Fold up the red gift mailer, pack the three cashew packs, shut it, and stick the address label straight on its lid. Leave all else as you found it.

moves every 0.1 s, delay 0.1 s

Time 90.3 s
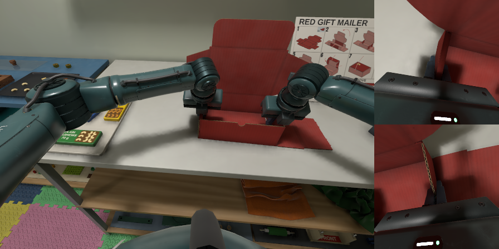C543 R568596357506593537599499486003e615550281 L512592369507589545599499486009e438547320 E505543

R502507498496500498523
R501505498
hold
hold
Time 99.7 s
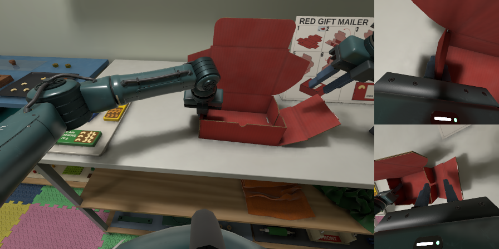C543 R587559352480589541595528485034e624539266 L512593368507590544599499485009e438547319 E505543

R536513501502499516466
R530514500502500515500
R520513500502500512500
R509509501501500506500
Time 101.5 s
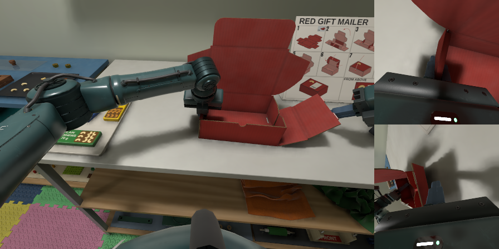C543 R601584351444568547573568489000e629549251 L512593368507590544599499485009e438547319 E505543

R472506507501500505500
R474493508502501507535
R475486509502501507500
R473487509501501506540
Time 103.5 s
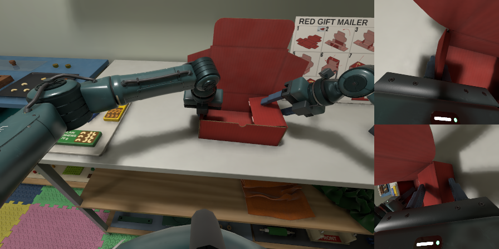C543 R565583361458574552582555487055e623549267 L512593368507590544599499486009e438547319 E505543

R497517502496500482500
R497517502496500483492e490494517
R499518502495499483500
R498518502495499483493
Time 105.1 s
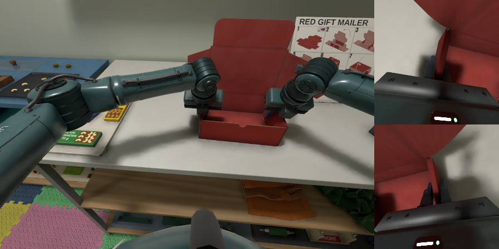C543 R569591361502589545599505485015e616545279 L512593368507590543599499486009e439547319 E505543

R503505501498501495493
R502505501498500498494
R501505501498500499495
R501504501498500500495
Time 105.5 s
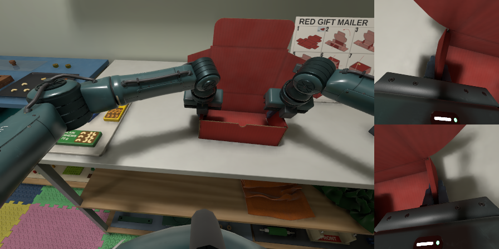C543 R569591360506589545599501485009e615545280 L512593368507590543599499486009e438547319 E505543

hold
R501505501498500500507
R501508501499500500500
R501512501500500500500
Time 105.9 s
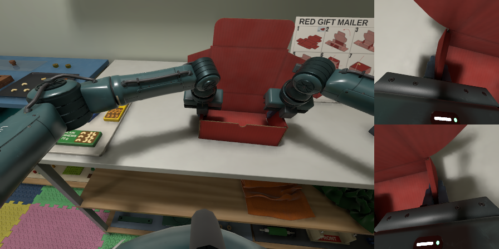C543 R569591360507589545599500485009e615545280 L512593368507590543599499486009e438547319 E505543

R501518501
R501523501499501500507
R501525501
R501523501e500503500
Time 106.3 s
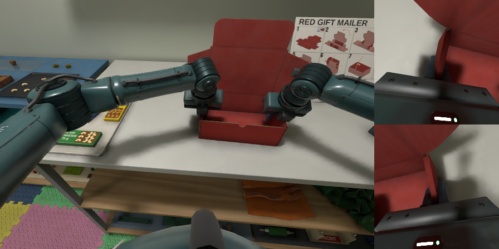C543 R570594361507589546599500485010e615546280 L512593368507590543599499486009e439547319 E505543

R501524501499500500500e500505499
R501527501e500509498
R501527502e500510498
R501526502e501507498
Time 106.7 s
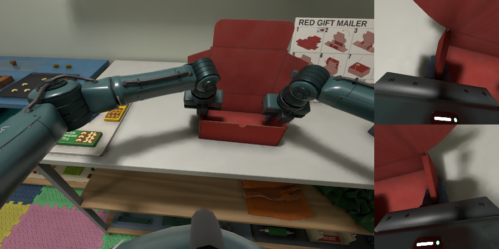C543 R570595361507589544599500484010e615546280 L513593369507590543599499486009e439548320 E505543

Re501509497
hold
hold
hold
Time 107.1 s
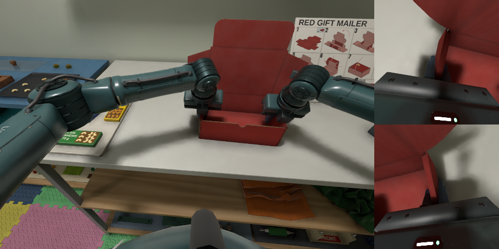C543 R570595361507590544599500484009e615547281 L513593369507590543599499486009e439548320 E505543

R501513502501500500490 L500514503502501501495
R501503502501500500521 L501504504502502501520
R501500502 L501501505
hold
hold
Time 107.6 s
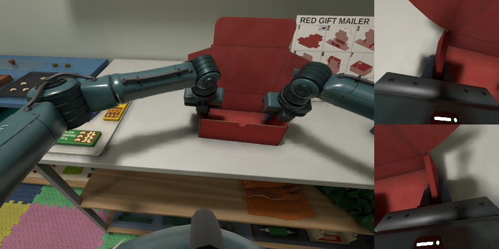C543 R569594359507590543599500484017e615546279 L513592368507590543599499485016e439546318 E505543

R501499500 L499501498501500500539
R501484495500500500500 L499483493500500501500
R500465490 L498462487499500501500
R499455486499500500500e504480497 L497450484498500500500
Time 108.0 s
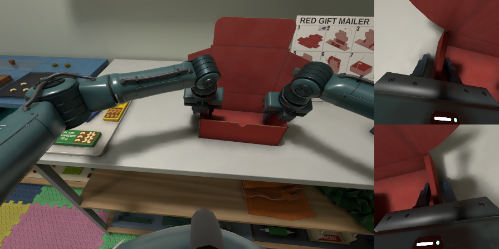C543 R569591359507590544599500484030e616545278 L512590367507589544599500484047e438545318 E505543

R499456485498500500500e503479498 L494451483496501500500
R500457485497500500500 L482461483495505502500
R500460485497500500500 L468472483495510503500
R500475491498500500500 L457489485496514504500e458495493
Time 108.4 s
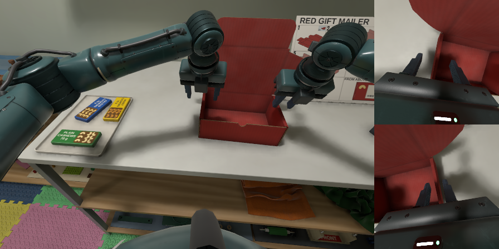C543 R569572353506590542599500484030e617537277 L508569360507591541598500481068e434536319 E505543

R500492497 L450502487496517504500e449501488
R501501500499500500500 L447509489495518505500
R500501500 L446509489495518505500
L446509489496519504500
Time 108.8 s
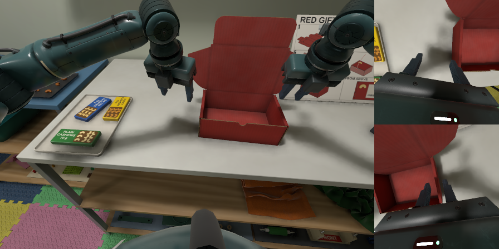C543 R569565350506591540599500485030e617534277 L491566355510593535593504462068e414535314 E505543

L447509489496518504500
L447509489496518505500
L446509488496518505500e462502471
L446508488496518504500e463500468
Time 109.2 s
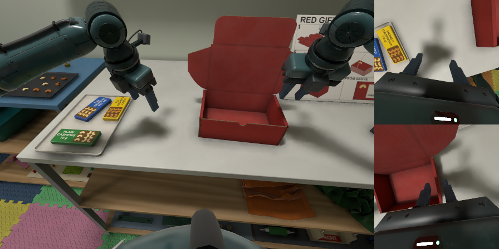C543 R569565350506591540599500485030e617534277 L466570350512596526576508436068e395538304 E505543

L447508489496518504500
L447508489496518505500
L446508489496518505500
L445508488496518505500
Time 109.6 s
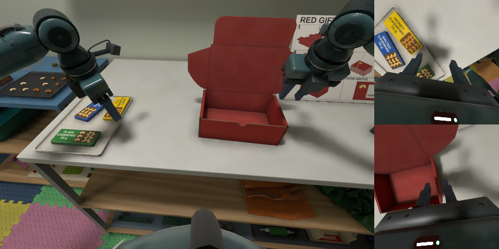C543 R569565350506591540599500485030e617534277 L443573345511598517556508418068e381539290 E505543

L446508488496518505500
L446507489496518504500
L446507489496518504500
L446508489496518505500
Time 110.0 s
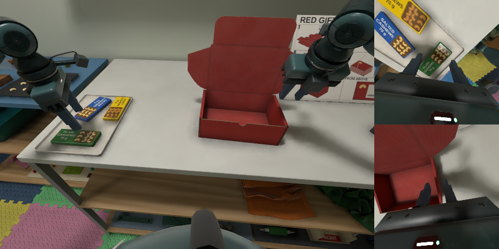C543 R569565350506591540599500485030e617534277 L423576341508599510535506407068e372539277 E505543

L446508489497519505500
L446507489497519505500
L449507489497517504500
L468504493498510503500
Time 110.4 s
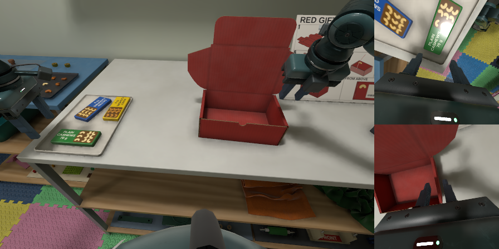C543 R569565350506591540599500485030e617534277 L399579337503600503508503400068e368539267 E505543

L488502497499504502500
hold
hold
hold
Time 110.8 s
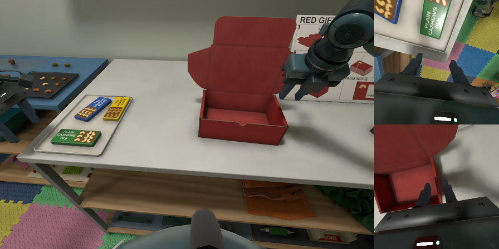C543 R569565350506591540599500485030e617534277 L388581334500600500495500400068e367539264 E505543

hold
L500499500
R500498499 L500498498
hold
R500499499
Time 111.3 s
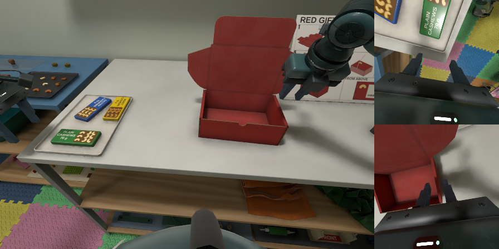C543 R569565350506591540599500485030e617534277 L388580334500600500495500400068e367538264 E505543

hold
hold
B500498499
B501493497
L500500500 B502484493
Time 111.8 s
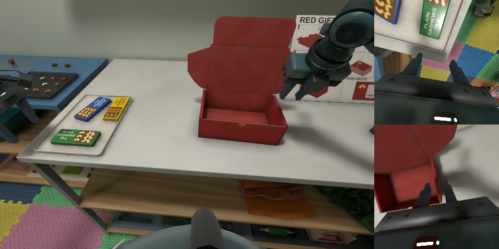C543 R569564350506591540599500485030e617534277 L388580334500600500495500400068e366538264 E505543

B502477490
B502472488
B502470487
B503471487
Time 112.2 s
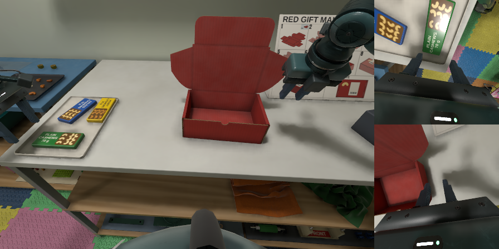C543 R569565350506591540599500485030e617534277 L388580334500600500495500400068e367538264 E505543

B502475489
B502482492
B501490495
hold
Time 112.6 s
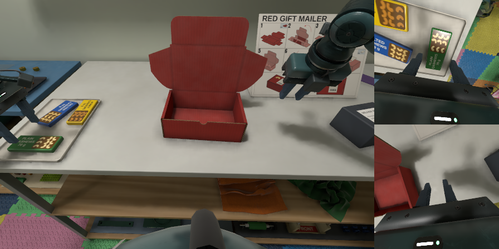C543 R569565350506591540599500485030e616534277 L388580334500600500496500400068e366538263 E505543

hold
hold
hold
R500500500
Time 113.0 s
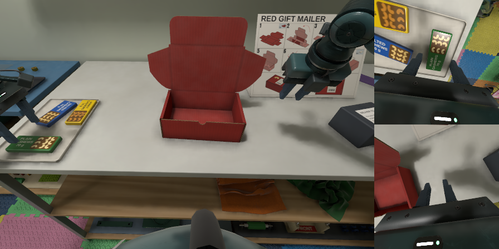C543 R569565350506591540599500485030e617534277 L388580334500600500495500400068e367538264 E505543

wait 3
E506500
E520500
E531500
E529500
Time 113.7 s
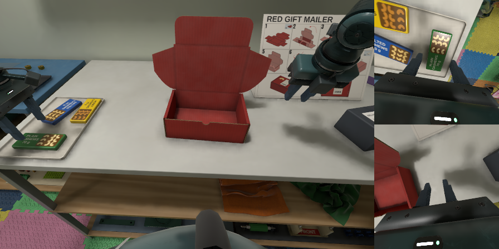C543 R574565347508591540598500481030e619534272 L393580338500600500491500400068e368538269 E507543

hold
hold
hold
hold
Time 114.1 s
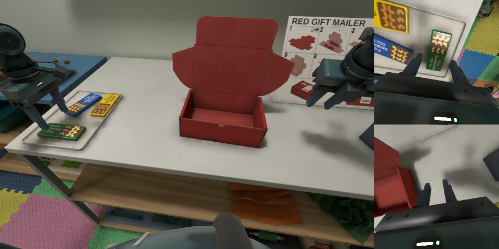C543 R583565340511591539596500473030e622534262 L402580347500600500483500401068e372538279 E512543

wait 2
L498517499
L497533499500499500500
L498530499
L500518500
